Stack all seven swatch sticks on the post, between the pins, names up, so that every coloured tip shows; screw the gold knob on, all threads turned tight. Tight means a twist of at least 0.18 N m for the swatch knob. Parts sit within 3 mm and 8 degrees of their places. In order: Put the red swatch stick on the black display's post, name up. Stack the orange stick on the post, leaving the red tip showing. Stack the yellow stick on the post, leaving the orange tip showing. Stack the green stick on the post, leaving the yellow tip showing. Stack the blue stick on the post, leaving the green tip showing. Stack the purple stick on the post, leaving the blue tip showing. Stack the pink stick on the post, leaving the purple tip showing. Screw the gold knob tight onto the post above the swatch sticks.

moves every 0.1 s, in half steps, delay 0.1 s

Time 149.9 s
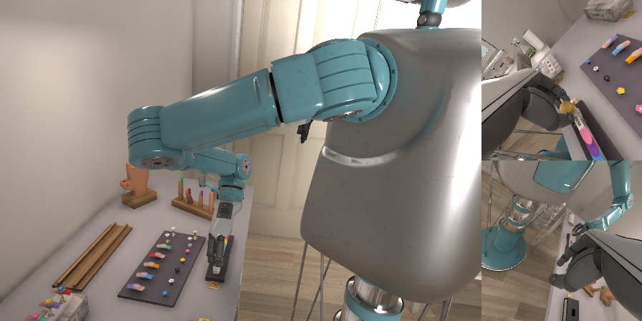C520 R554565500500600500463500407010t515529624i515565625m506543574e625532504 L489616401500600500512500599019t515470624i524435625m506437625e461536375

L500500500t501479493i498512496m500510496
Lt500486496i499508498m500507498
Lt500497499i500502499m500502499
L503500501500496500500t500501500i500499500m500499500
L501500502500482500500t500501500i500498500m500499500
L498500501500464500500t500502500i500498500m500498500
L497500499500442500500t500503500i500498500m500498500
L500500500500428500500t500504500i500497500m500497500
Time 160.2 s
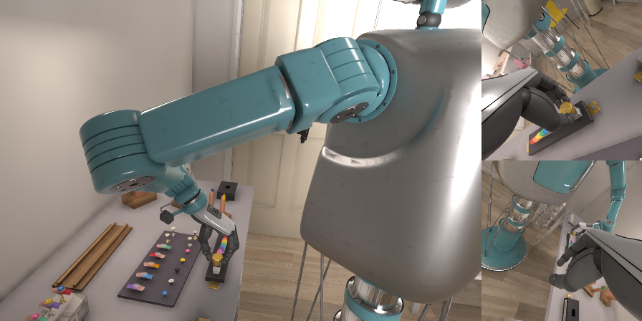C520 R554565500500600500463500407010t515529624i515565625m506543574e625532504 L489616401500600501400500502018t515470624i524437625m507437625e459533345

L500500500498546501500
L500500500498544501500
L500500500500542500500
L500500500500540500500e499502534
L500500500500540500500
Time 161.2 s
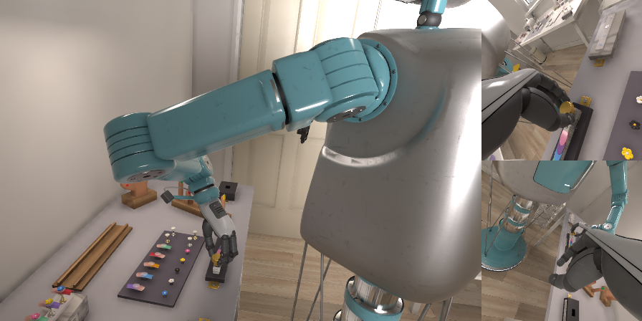C520 R554565500500600500463500407010t515529624i515565625m506543574e625532504 L489616401500600500430500571019t515470624i524437625m507437625e459537362

L501500502500540500500
L501500502500540500500
L500500500500540500500
L500500500501540502500
L501500502500540500500e501496523
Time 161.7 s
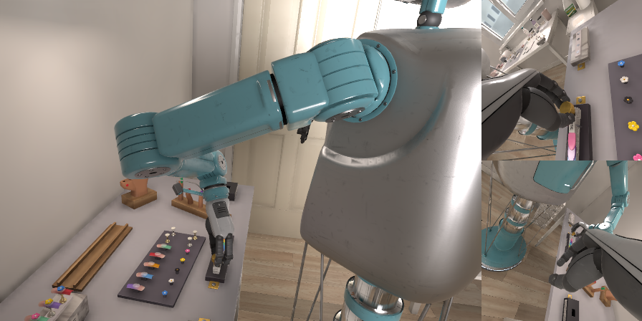C520 R554565500500600500463500407010t515529624i515565625m506543574e625532504 L489616401500600500461500592018t516470624i524436626m507437625e460538368

L501500502500540500500
L501500502502540499500t501478493i498513496m499509497
L501500502502540499500t501476491i498514495m499511496
L501500502500540500500t502475491i498515495
L501500502500538500500t502473490i498516494m499512495
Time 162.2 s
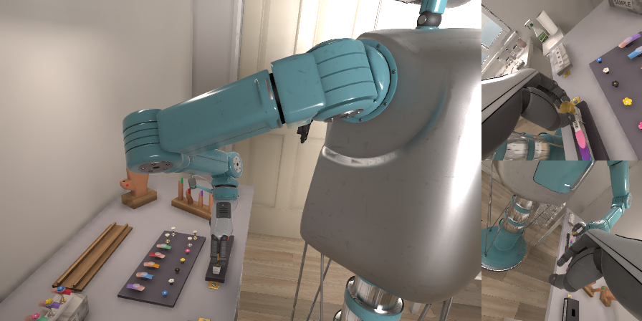C520 R554565500500600500463500407010t515529624i515565625m506543574e625532504 L489616401500600500494500600018t516470624i524436626m506437625e460537372

L501500502500524500500
hold
hold
Lt502480493i498512496m500509496
L503500501500496500500t501493498i499504499m500503499
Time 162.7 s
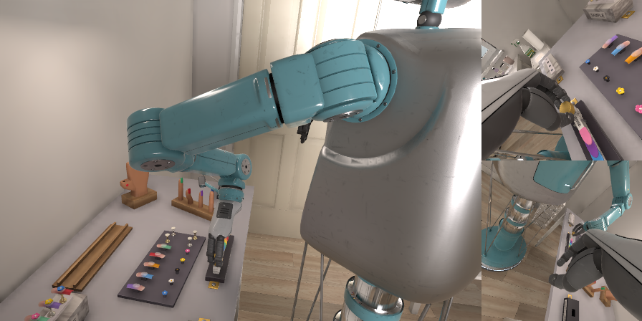C520 R554565500500600500463500407010t515529624i515565625m506543574e625532504 L489616401500600500512500599018t515469624i524437625m505437625e461537374

L503500501500484500500t500501500i500499500m500499500
L500500500502466499500t500501500i500499500m500499500
L500500500502446499500t500502500i500499500m500498500
L500502500500432500500t500502500i500498500m500498500
L500502500500424500500t500504500i500496500m500496500
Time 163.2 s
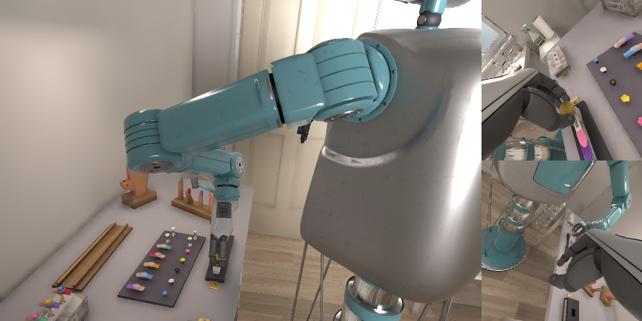C520 R554565500500600500463500407010t515529624i515565625m506543574e625532504 L489616401500600500483500599023t515472624i525434626m505434626e460538370

L498500501500422500500t501504500m500497500e491492461
L497500499499422498500
L497500499499424498500t500501500i499500500
L499500498500424500500m501500500
L499500498500424500500
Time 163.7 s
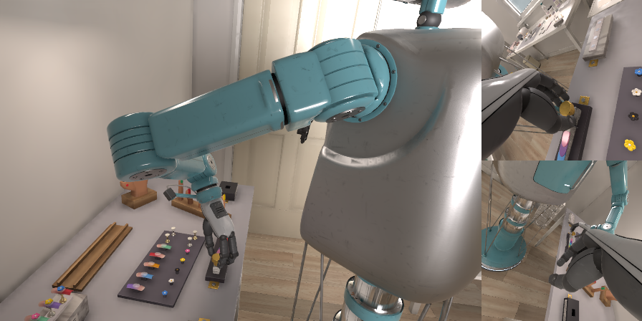C520 R554565500500600500463500407010t515529624i515565625m506543574e625532504 L489616401500600500423500564030t515476624i524430626m506431626e459536358

L500500500500424500500
L500500500500426500500
L499500498500440500500
L499498498502458499500e499484466
L500500500502478499500
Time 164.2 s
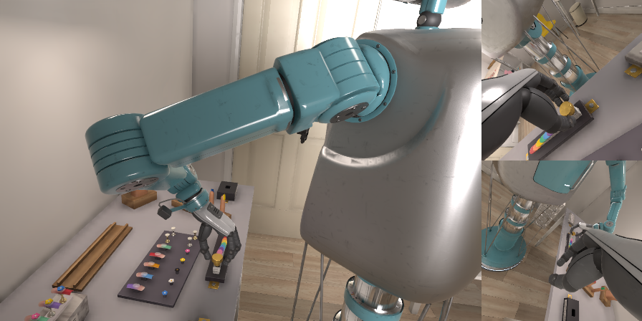C520 R554565500500600500463500407010t515529624i515565625m506543574e625532504 L489616401500600500400500506030t515476624i524431626m506431626e459533345

hold
hold
L500500500500500500500t500497500i500504500m500503500
Lt500495500i500506500m500506500
Lt500495500i500506500
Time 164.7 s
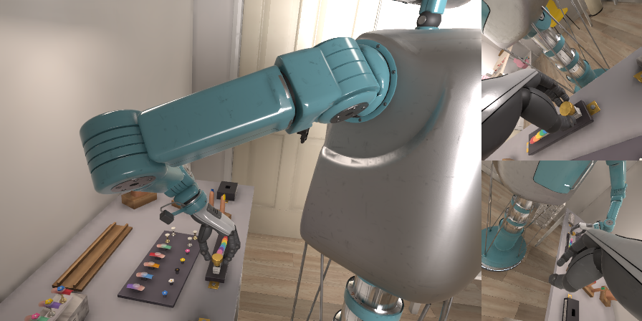C520 R554565500500600500463500407010t515529624i515565625m506543574e625532504 L489616401500600500400500499027t515474624i524433626m506433626e459532344

Lt500495500i500507500m500506500
Lt500499499i500503499m500501499
Lt501489497i499507498m500505498
Lt502478493i498511496m499510495
Lt503472490i497515495m499513494
Lm499513494
Lt503473489i497516494m500514494
hold
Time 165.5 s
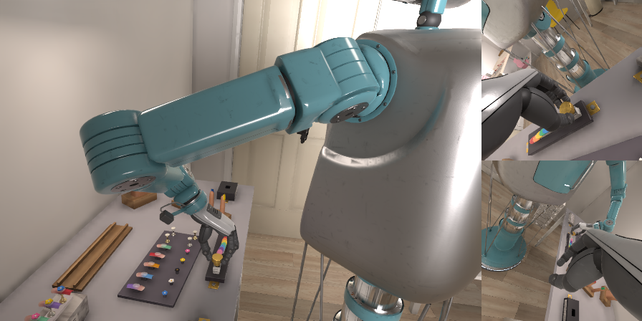C520 R554565500500600500463500407010t515529624i515565625m506543574e625532504 L489616401500600500400500499018t515470624i524437626m506437625e459532344

hold
L500498500500522500500m499514494
L500500500500544500500
L500500500500548500500
L500498500500542500500
L500500500500540500500
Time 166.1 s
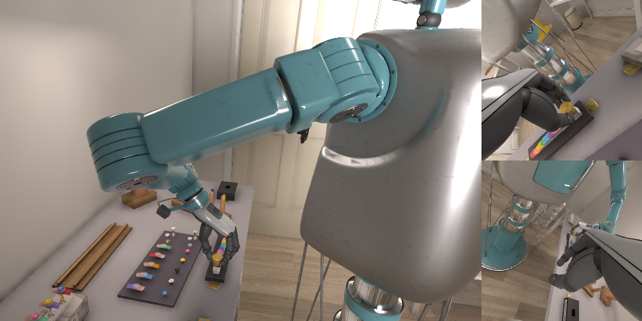C520 R554565500500600500463500407010t515529624i515565625m506543574e625532504 L489616401500600500404500527018t515470624i524437626m507438625e459535351

L500500500500542500500
L500498500500542500500
L500500500501540502500
L500500500501540502500e499498534
L500498500500540500500
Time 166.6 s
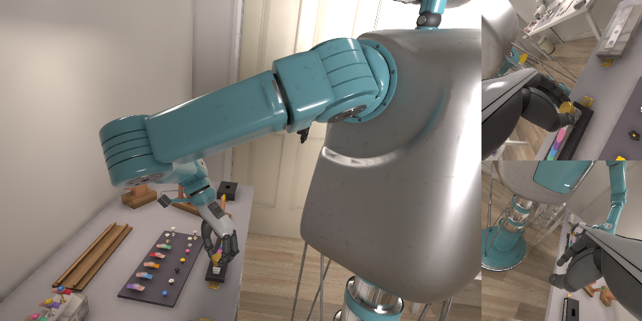C520 R554565500500600500463500407010t515529624i515565625m506543574e625532504 L489616401500600501420500560018t515470624i524437626m507438625e459536359

L500500500500540500500
L500500500500540500500
L500498500500540500500
L501498502500540500500
L501500502501540502500
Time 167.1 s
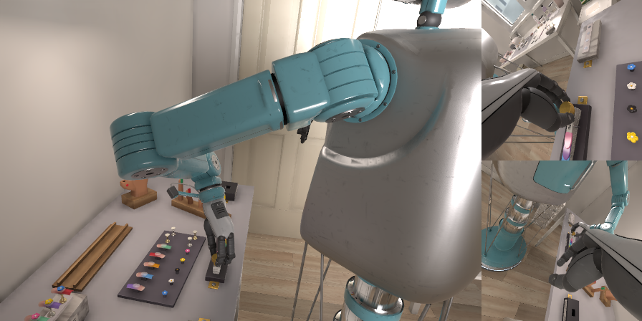C520 R554565500500600500463500407010t515529624i515565625m506543574e625532504 L489616401501600500448500585018t515470624i524437626m507438625e459537366

L501500502501540502500
L501498502500540500500
L500498500500542500500
L501500502500542500500
L501500502500540500500
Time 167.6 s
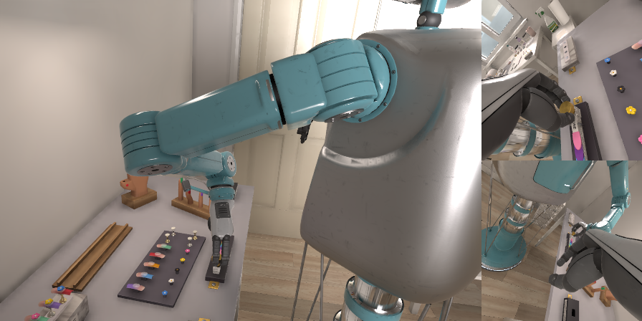C520 R554565500500600500463500407010t515529624i515565625m506543574e625532504 L489616401500600500483500599018t515470624i524437626m507438625e460538371

L501498502500540500500
L501500502500538500500
L501500502500524500500
hold
hold
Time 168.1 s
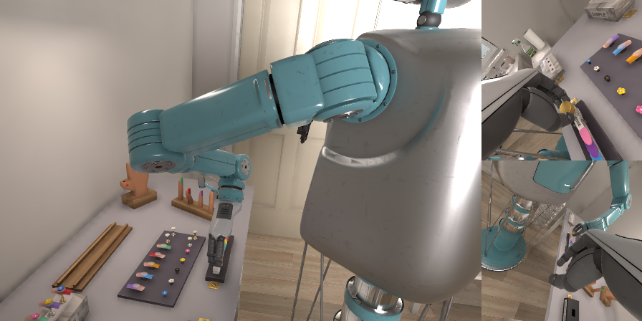C520 R554565500500600500463500407010t515529624i515565625m506543574e625532504 L489616401500600499512501599018t516470624i524436626m507438625e461538374

Lt501480493i498512496m499510496
L503500501502496499500t500493498i499504499m500504499
L501500502502484499500t500501500i500499500m500499500
L500500500500466500500t500501500i500499500
L498500501500446500500t500502500i500499500m500499500
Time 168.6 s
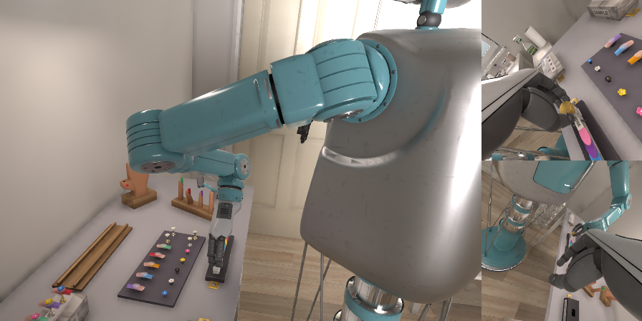C520 R554565500500600500463500407010t515529624i515565625m506543574e625532504 L489616401500600500505500600021t515471624i524435626m507436626e461538374

L500500500500430500500t500502500i500498500m500498500e493494473
L500500500500424500500t501504500i499496500m500497500
L498500501500422500500t501504500m500497499
L500500500500422500500t500502500
L499500498500424500500i500500499
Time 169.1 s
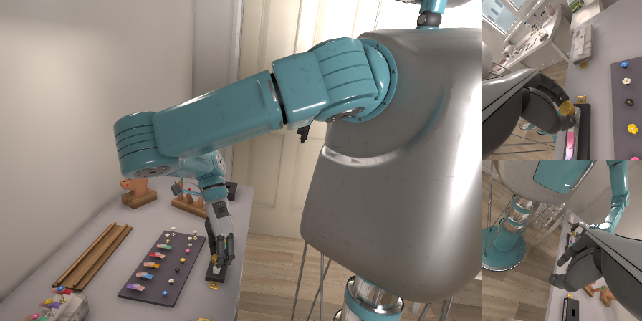C520 R554565500500600500463500407010t515529624i515565625m506543574e625532504 L489616401500600500438500578030t516476624i523430626m507432625e459537364

L499500498500424500500
L497500499500424500500
L500500500501424497500
L500500500501426497500e498482444
L499500498500440500500
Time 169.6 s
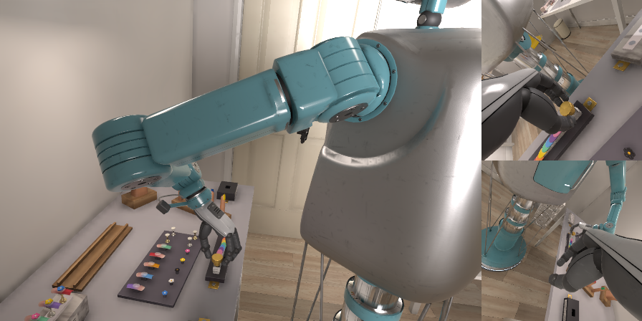C520 R554565500500600500463500407010t515529624i515565625m506543574e625532504 L489616401500600500402500520029t515475624i523431625m507431625e459534349

L499500498500456500500
L500500500502476499500
hold
hold
Lt500498500i500502500m500502500
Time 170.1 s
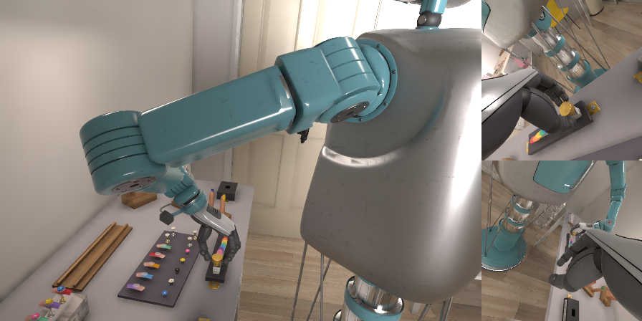C520 R554565500500600500463500407010t515529624i515565625m506543574e625532504 L489616401500600500400500499029t515475624i523431625m507431625e459533344

Lt500496500i500504500m500504500
hold
Lt500497500i500504500m500504500
Lt500497500i500504500m500504500
Lt500501500i500499500m499500500
Lt500491498i499504499m499504499
Lt502480494i499509497m499508496
Lt503473490i498513496m500512495
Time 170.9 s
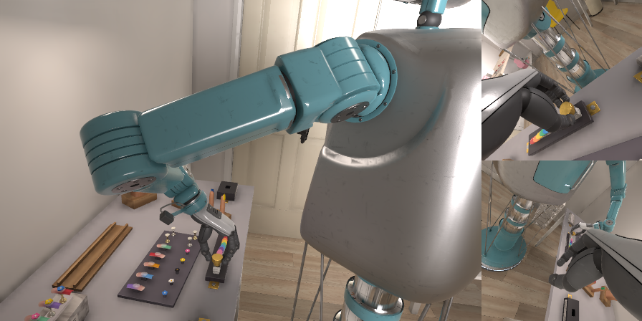C520 R554565500500600500463500407010t515529624i515565625m506543574e625532504 L489616401500600500400500499021t515471624i523435625m506436625e459533344

Lm500512495
Lt502475491i498514496m500513495
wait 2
L500500500500522500500t502474490
L500500500500544500500
L500500500498548501500
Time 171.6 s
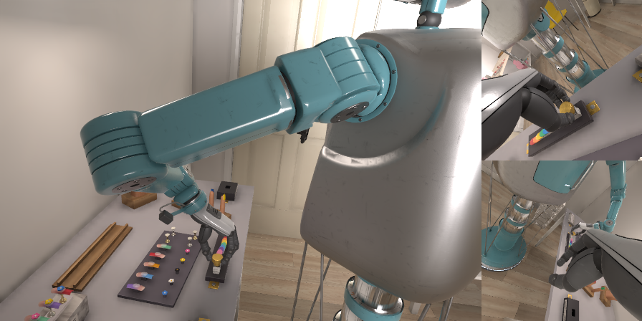C520 R554565500500600500463500407010t515529624i515565625m506543574e625532504 L489616401500600501400500505018t515470624i524437625m507437625e459533345

L500500500498542501500
L500500500500540500500
L500500500500542500500
L500500500501542502500
L500500500501540502500e498500532
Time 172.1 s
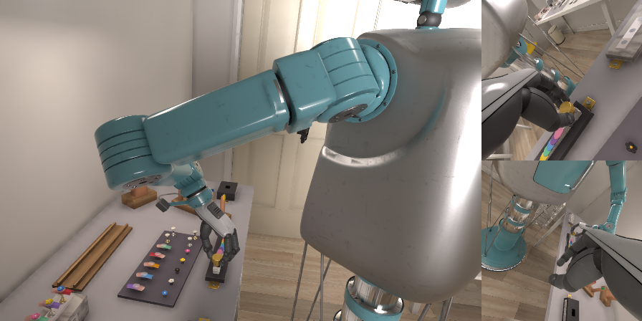C520 R554565500500600500463500407010t515529624i515565625m506543574e625532504 L489616401501600500412501548018t515470624i524436625m507437625e459536356

L500500500500540500500
L500500500500540500500
L500500500500540500500
L500500500500540500500
L501500502500540500500
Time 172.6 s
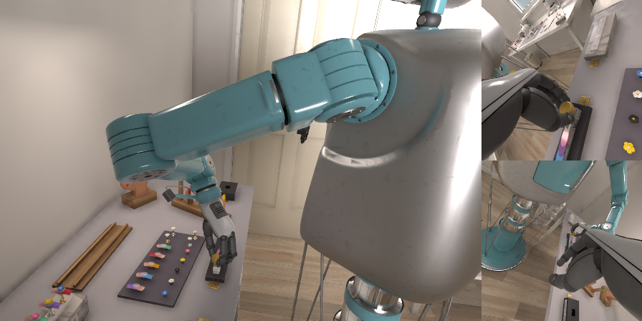C520 R554565500500600500463500407010t515529624i515565625m506543574e625532504 L489616401501600500436500577018t515470624i524436625m507437625e459537363

L501500502500540500500
L500500500501540502500
L500500500501540502500
L500500500500540500500
L501500502500542500500
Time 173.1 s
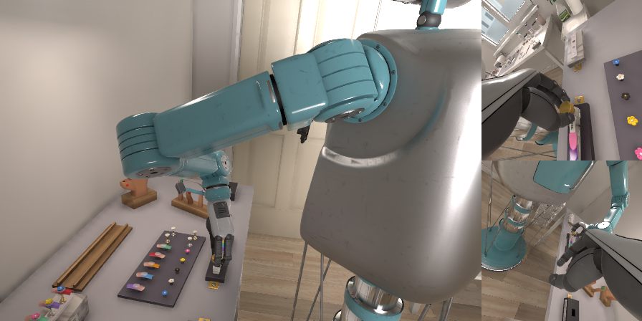C520 R555565500500600500463500407010t515529624i515565625m506543574e625533504 L489616401500600500468500595018t515470624i524436625m507437625e460538369

L501500502500542500500
L501500502502540499500
L500500500502540499500e500492519
L500500500500538500500
L501500502500524500500
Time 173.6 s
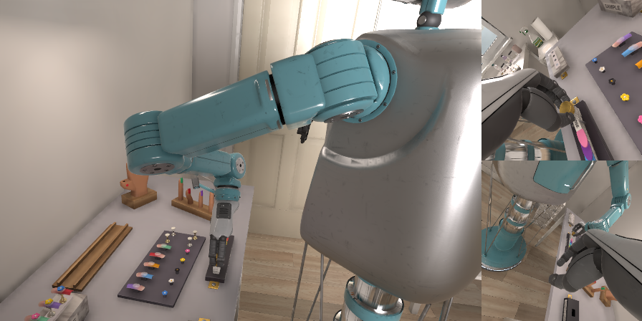C520 R554565500500600500463500407010t515529624i515565625m506543574e625533504 L489616401500600500502500600018t516470624i524436625m507437625e461538373

hold
hold
hold
Lt502481494i498510497m499510496
L503500501500496500500t500493498i499504499m500503499
L501500502500484500500t500501500i500499500m500499500
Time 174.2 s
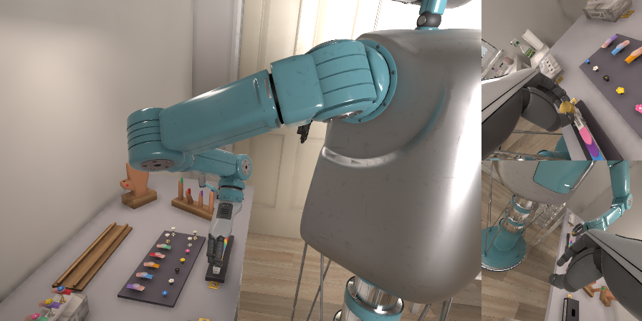C520 R554565500500600500463500407010t515529624i515565625m506543574e625533504 L489616401500600500512500599018t516470624i524436625m506437625e461537375

L501500502500468500500t500501500i500499500
L500500500500446500500t500502500i500499500m500499500
L500500500500430500500t500502500i500498500m500499500
L498500501500424500500t500503500i500497500m500497500
L500500500500424500500t501503500
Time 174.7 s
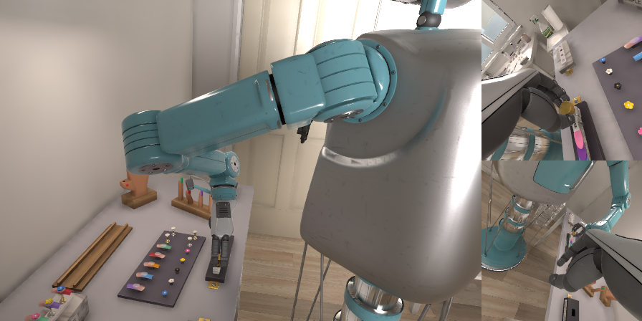C520 R554565500500600500463500407010t515529624i515565625m506543574e625533504 L489616401500600500476500597024t515472624i524433626m507434626e460538370

L499500498500422500500
L499500498500422500500t500501500
L499500498502424499500
L497500499502424499500e495484447
L499500498499424498500
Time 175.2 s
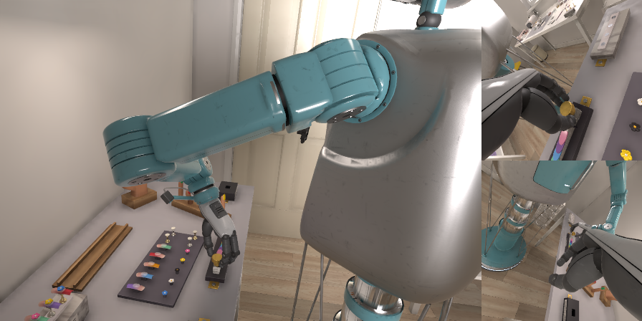C520 R554565500500600500463500407010t515529624i515565625m506543574e625533504 L489616401500600500419500558029t516475624i524431626m507432626e459537358

L500500500499426498500
L500500500500440500500
L500500500500458500500
L500500500502478499500
L500500500502492499500
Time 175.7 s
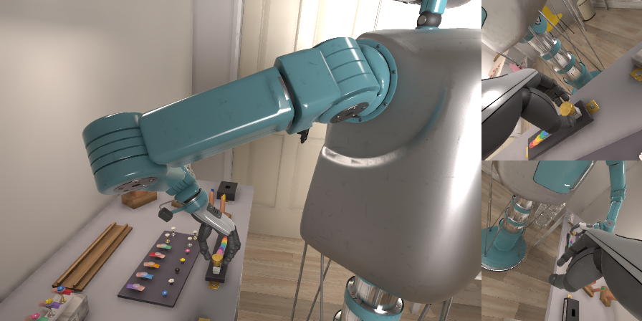C520 R554565500500600500463500407010t515529624i515565625m506543574e625532504 L489616401500600500400500501029t515475624i524431626m507432626e459533344

hold
Lt500499501i500504500m500503500
Lt500496501i500507500m500506500
hold
Lt500494500i500507500m500506500
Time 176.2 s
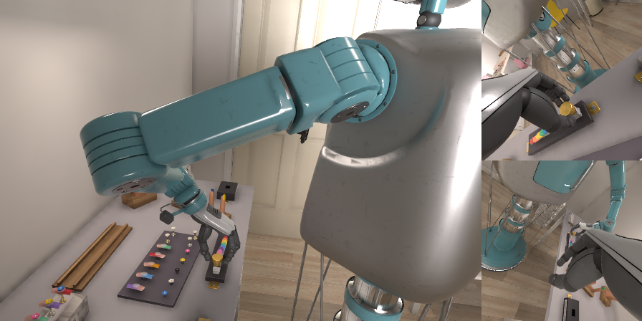C520 R554565500500600500463500407010t515529624i515565625m506543574e625532504 L489616401500600500400500499023t515473625i524435626m507435626e459533344

Lt500498499i499503499m500501499
Lt501488496i498507497m500505497
Lt502477492i498511496m499510495
Lt503471489i498515495m499514494
hold
Li497515495
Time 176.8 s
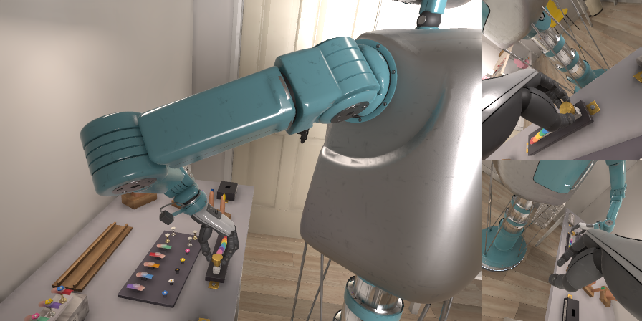C520 R554565500500600500463500407010t515529624i515565625m506543574e625532504 L489616401500600500400500500018t515470624i524437626m506438625e459533344

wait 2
L500500500500522500500
L500500500500544500500
L500500500500548500500
L500500500500544500500
L500500500501542502500
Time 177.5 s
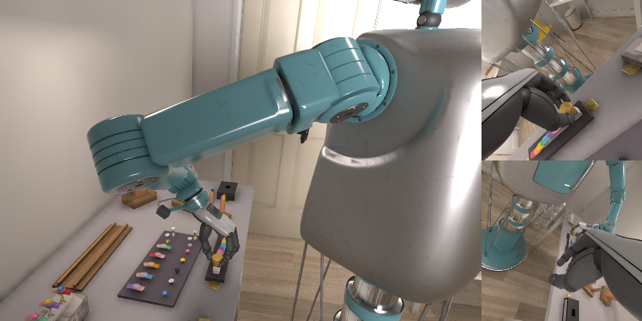C520 R554565500500600500463500407010t515529624i515565625m506543574e625532504 L489616401501600500404501527018t516470624i524437626m506438625e459535351

L500500500501540502500
L500500500500540500500e499500534
L500500500498540501500
L500500500500540500500
L500500500500540500500
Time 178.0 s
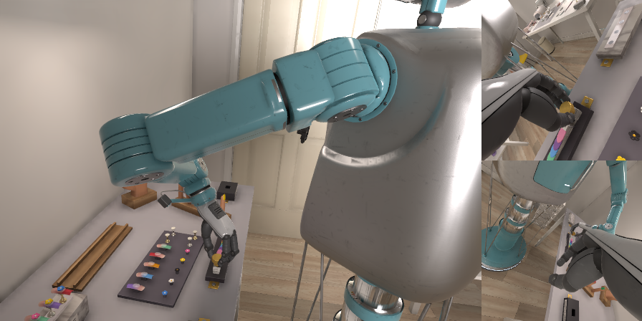C520 R554565500500600500463500407010t515529624i515565625m506543574e625532504 L489616401500600500418500558018t516470624i524437626m506438625e459536358

L500500500501540502500
L501500502501540502500
L501500502500540500500
L501500502500540500500
L500500500500540500500t501473490
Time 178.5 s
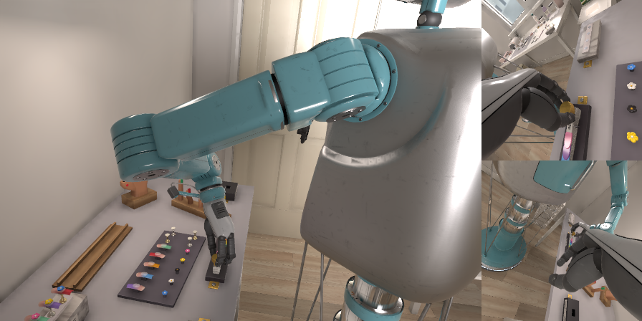C520 R554565500500600500463500407010t515529624i515565625m506543574e625532504 L489616401500600500448500585018t516470624i524437626m506438625e460538366

L501500502500542500500
L501500502500542500500
L501500502500540500500
L501500502502540499500
L501500502502540499500
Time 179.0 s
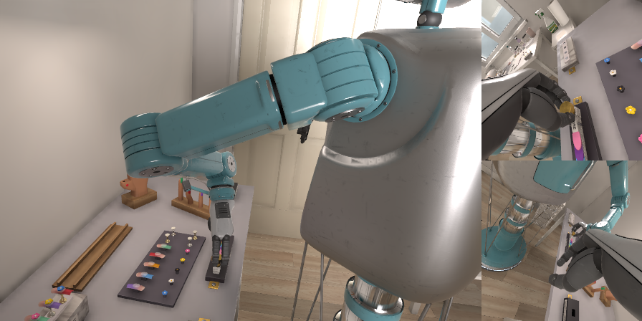C520 R554565500500600500463500407010t515529624i515565625m506543574e625532504 L489616401500600500483500599018t516470624i524437626m506438625e461538371

L501500502500540500500e501494521
L501500502501538502500
L501500502501524502500
hold
hold
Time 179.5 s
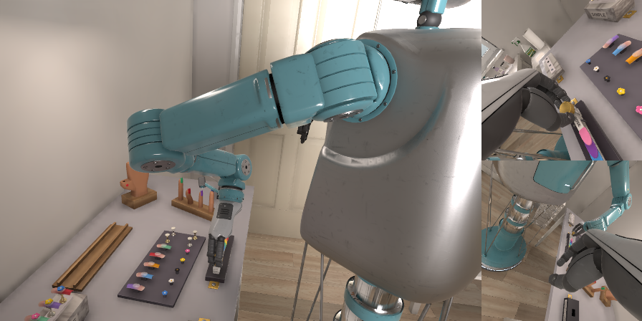C520 R554565500500600500463500407010t515529624i515565625m506543574e625532504 L489616401500600500512500599018t516470624i524437626m506438625e461538374

Lt500479493i498512496m500509496
L503500501502496499500t500493498i499504499m500503499
L501500502502484499500t500501500i500499500m500499500
L501500502500466500500t500501500i500499500m500499500
L501500502499446498500t500502500i500498500m500499500
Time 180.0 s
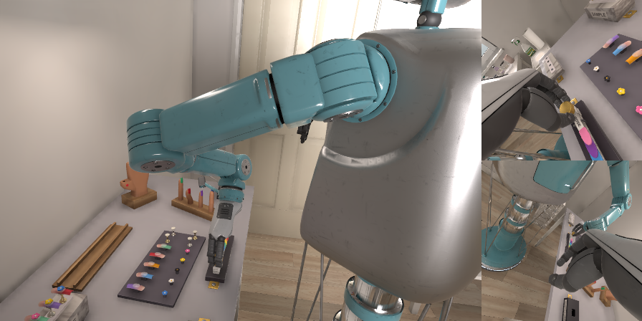C520 R554565500500600500463500407010t515529624i515565625m506543574e625532504 L489616401500600500505500600021t515471624i524435626m506436625e461538373

L500500500499430498500t501502500i500498500m500499500
L498500501500424500500t500504500i499496500m500496500
L498500501500422500500i499497499m500496499
L499500498500422500500
L499500498500424500500m500499500
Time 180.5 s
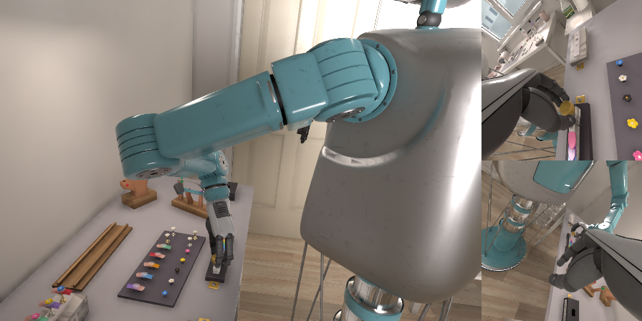C520 R555565500500600500463500407010t515529624i515565625m506543574e625532504 L489616402500600500444500583029t515475624i524431626m506431625e460538363

L499500498500424500500i500501500e494488449
L499500498502424499500i500501500
L500500500502424499500
L500500500500426500500
L499500498499440498500
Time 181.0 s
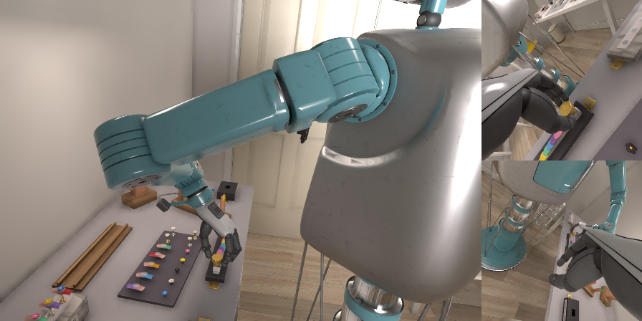C520 R554565500500600500463500407010t515529624i515565625m506543574e625532504 L489616401500600500404500526030t515476624i523431625m506431625e459535349

L499500498499456498500
L500500500500478500500
L500500500
L500500500502500499500
Lt500498500i500502500m500503500
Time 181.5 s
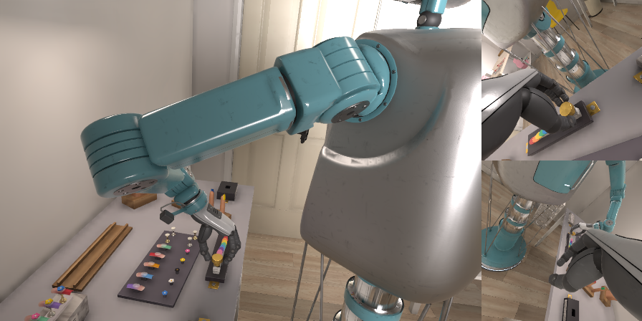C520 R554565500500600500463500407010t515529624i515565625m506543574e625532504 L489616401500600500400500500030t515476624i523431625m506431625e459533344

L500500500500500500500t500496500i500504500m500505500
Lt500496500m500505500
Lt500496500i500504500m500505500
Lt500496500i500504500m500505500
Lt500496499i500502500m500502499
